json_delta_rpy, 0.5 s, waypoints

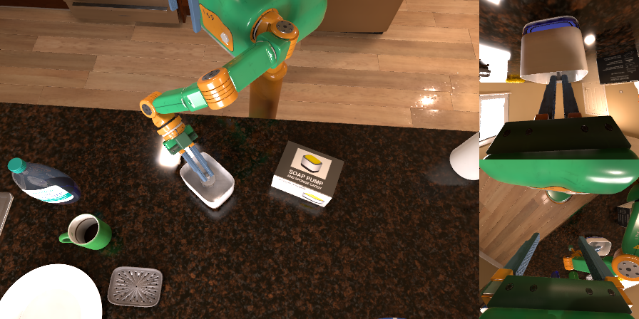R 228 12 1258, 0 0 -100, 0 100 0, 80. L 396 263 995, -1 83 -56, -100 -2 0, 11. Camera 534 564 1842, -26 -30 -92, -76 65 0

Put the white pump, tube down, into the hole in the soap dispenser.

{"right": {"position": {"x": 0.0, "y": -0.1, "z": 0.0}, "rotation": {"roll": 0.0, "pitch": -0.1, "yaw": 0.0}}, "left": {"position": {"x": 1.0, "y": 1.4, "z": -3.3}, "rotation": {"roll": 0.0, "pitch": 0.1, "yaw": -2.5}, "grip": 0.00}}
